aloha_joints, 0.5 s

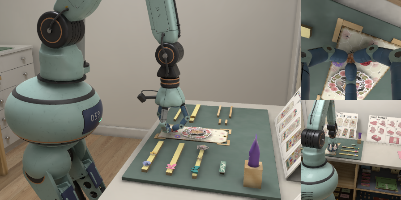R joints 3 34 129 1 11 -84, 358 -19 30, 0 0 -100, 17 99 0, 12, tips 0 -14 133, 12 6 132, -12 7 132. Torso joints 303. Base. Camera 588 -985 446, -28 91 -30, 96 28 -2
[0.048, 0.600, 2.247, 0.017, 0.194, -1.465, 0.09, 0.000, -0.014, 0.133, 0.012, 0.006, 0.132, -0.012, 0.007, 0.132, 0.303, 0.000, 0.000, 0.000]

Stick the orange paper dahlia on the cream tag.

[0.045, 0.634, 2.243, 0.028, 0.158, -1.458, 0.00, 0.000, -0.012, 0.131, 0.009, 0.006, 0.131, -0.010, 0.006, 0.131, 0.303, 0.000, 0.000, 0.000]
